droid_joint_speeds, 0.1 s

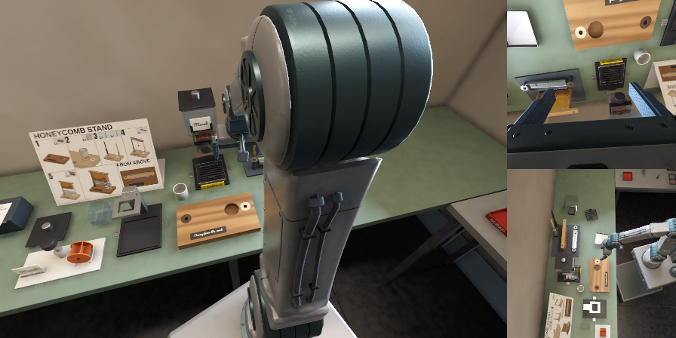R joints 22 -1 3 128 3 32 0, 450 -126 1141, 33 -9 -94, 35 94 4, 110. Torso joints 606. Base. Head -32 47. Camera -9 108 1617, 58 -37 -73, -53 -85 0

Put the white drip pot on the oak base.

[-0.15, 0.28, 0.09, 0.02, 0.52, -0.48, 1.21, 0.00, 0.000, 0.000, 0.000, 0.00, 0.00, 0.00]
